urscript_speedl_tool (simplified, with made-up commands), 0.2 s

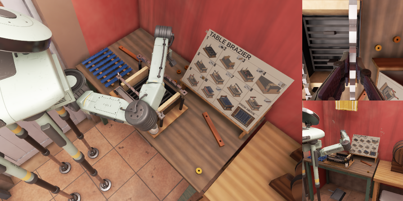R 50 839 706, 0 100 0, 73 0 68, 12. Base. Camera 1022, 0 84 54, 100 0 0

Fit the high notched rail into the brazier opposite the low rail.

speedl(in_tool([0.000, 0.001, 0.022, 0.00, 0.00, 0.00]), a=5)
rq_move(240)
set_base([0.000, 0.000, 0.00])
